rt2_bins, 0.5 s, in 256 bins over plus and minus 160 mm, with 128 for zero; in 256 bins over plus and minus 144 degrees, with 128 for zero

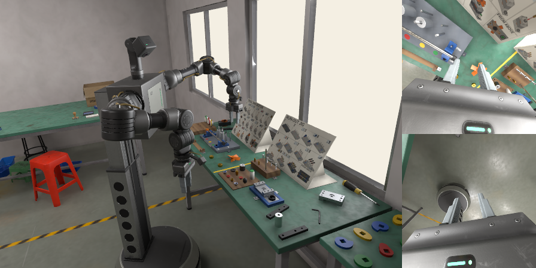R 364 -431 218, 0 0 -100, -17 -98 0, 41. L 516 390 211, 0 -1 -100, 78 -63 0, 43. Base. Camera 616 -1360 810, -17 92 -36, 98 16 -7

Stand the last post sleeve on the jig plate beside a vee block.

0 127 127 128 128 128 128 160 129 127 128 128 128 127 156 128 128 115
